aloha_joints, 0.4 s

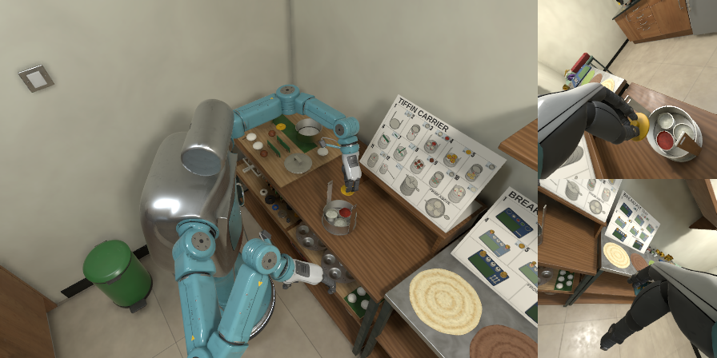R joints 64 74 -15 140 81 -102 53, 401 -313 1052, 0 0 -100, 100 0 0, 96, tips 15 -12 123, 21 106 124, 4 106 125. L joints 102 40 -87 89 106 -60 -27, 559 114 946, 0 0 -100, -29 96 0, 6, tips 15 -34 125, 24 -57 126, 6 -53 125. Torso joints 225. Base. Camera 393 -703 1947, -10 65 -75, 99 5 -9
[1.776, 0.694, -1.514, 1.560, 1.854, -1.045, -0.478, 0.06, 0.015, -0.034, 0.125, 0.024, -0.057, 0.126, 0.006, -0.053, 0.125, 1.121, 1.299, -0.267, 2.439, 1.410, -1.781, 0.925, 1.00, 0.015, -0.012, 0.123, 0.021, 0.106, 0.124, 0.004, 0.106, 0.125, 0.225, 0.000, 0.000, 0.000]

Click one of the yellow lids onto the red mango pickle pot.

[1.650, 0.681, -1.579, 1.529, 1.797, -0.910, -0.541, 0.00, 0.016, -0.044, 0.122, 0.023, -0.050, 0.124, 0.006, -0.051, 0.123, 1.119, 1.298, -0.268, 2.439, 1.407, -1.779, 0.925, 1.00, 0.015, -0.012, 0.123, 0.021, 0.106, 0.124, 0.004, 0.106, 0.125, 0.226, 0.000, 0.000, 0.000]
